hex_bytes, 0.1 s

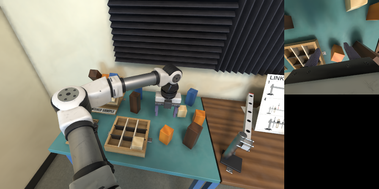R 115 497 466, 0 100 -1, 99 0 -12, 76. Base. Camera 613, 0 63 78, 100 0 0

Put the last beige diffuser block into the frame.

8D08BD8007F58027EA4EE800800800
